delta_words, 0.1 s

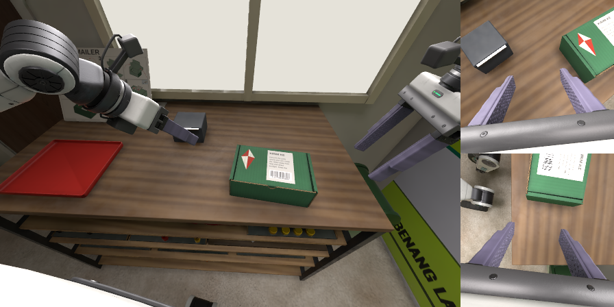R 307 276 257, -25 97 5, 17 0 98, 80. L -130 274 345, 35 81 48, 83 -3 -56, 80. Base. Camera 459, 0 71 71, 100 0 0

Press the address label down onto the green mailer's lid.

done
